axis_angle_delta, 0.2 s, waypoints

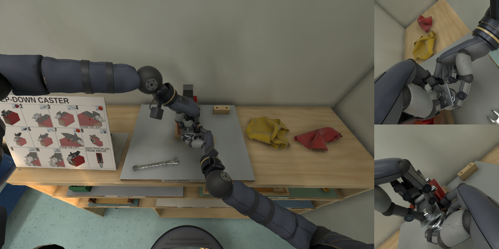R 475 -4 145, 61 75 -25, 77 -63 -1, 23, tips 14 20 124, 14 72 126, 6 45 63, -10 43 56, -22 42 51. L 476 -4 175, 0 0 -100, -10 99 0, 3, tips 17 -34 124, 16 -59 124, 7 -45 62, -10 -43 56, -22 -42 51. Base. Head 0 50. Camera 128 0 606, 64 0 -77, 0 -100 0

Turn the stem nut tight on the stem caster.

right position: -0.1 0.0 0.1; rotation: 0.49 -0.67 0.56 0.1; gripper: 0.8; thumb: 0.3 1.7 -0.3; index: 0.3 -2.0 -0.5; middle: 0.0 0.0 0.0; ring: 0.0 0.0 0.0; little: 0.0 0.0 0.0
left position: -0.1 -0.1 0.0; rotation: 0.02 0.00 -1.00 19.9; gripper: 0.0; thumb: 0.0 -1.1 -0.3; index: 0.1 0.9 -0.3; middle: 0.0 0.1 0.1; ring: 0.0 0.0 0.0; little: 0.1 0.1 0.1
base: 0.0 0.0 0.0
head: -0.1 0.0
